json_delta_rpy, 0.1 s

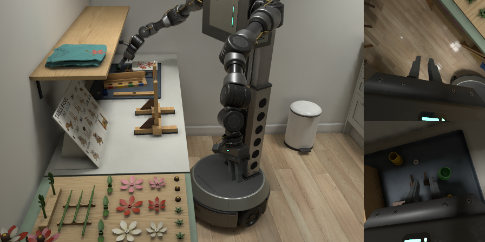R 381 -773 838, 54 -29 -79, -47 -88 0, 26. L 579 683 955, 4 32 -95, 3 -95 -32, 20. Base. Camera 1242 1373 1734, -46 -73 -51, -85 53 1

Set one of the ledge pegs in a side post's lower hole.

{"right": {"position": {"x": 0.1, "y": -0.1, "z": -7.5}, "rotation": {"roll": -0.2, "pitch": -0.1, "yaw": -0.4}}}
